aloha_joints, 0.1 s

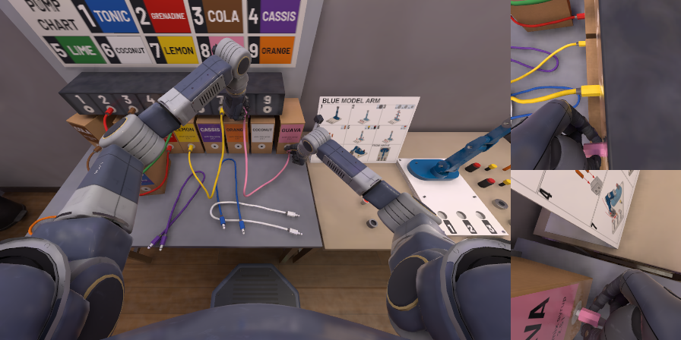R joints 38 53 -78 76 39 -66 146, 623 -149 854, 53 62 -58, 4 -70 -71, 6, tips 17 32 124, 18 62 126, 6 45 62, -10 44 55, -22 42 50. L joints 7 82 -65 55 56 -94 164, 665 42 1040, 55 -48 -69, 24 -69 68, 1, tips 5 -37 122, 15 -61 126, 6 -45 63, -10 -43 56, -22 -42 51. Torso joints 597. Base. Head 0 55. Camera 103 1 1448, 57 0 -82, 0 -100 0
[0.124, 1.436, -1.137, 0.962, 0.975, -1.645, 2.864, 0.01, 0.005, -0.037, 0.122, 0.015, -0.061, 0.126, 0.006, -0.045, 0.063, -0.010, -0.043, 0.056, -0.022, -0.042, 0.051, 0.664, 0.919, -1.362, 1.326, 0.681, -1.154, 2.544, 0.06, 0.017, 0.032, 0.124, 0.018, 0.062, 0.126, 0.006, 0.045, 0.062, -0.010, 0.044, 0.055, -0.022, 0.042, 0.050, 0.597, 0.000, 0.000, 0.000, 0.000, 0.960]

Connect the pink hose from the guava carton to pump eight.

[0.112, 1.441, -1.138, 0.931, 0.966, -1.620, 2.852, 0.00, 0.018, -0.063, 0.111, 0.022, -0.026, 0.109, 0.006, -0.045, 0.063, -0.010, -0.043, 0.056, -0.022, -0.042, 0.051, 0.705, 0.882, -1.388, 1.401, 0.601, -1.172, 2.634, 0.10, 0.017, 0.030, 0.124, 0.018, 0.064, 0.126, 0.006, 0.045, 0.062, -0.010, 0.044, 0.055, -0.022, 0.043, 0.050, 0.597, 0.000, 0.000, 0.000, 0.001, 0.958]
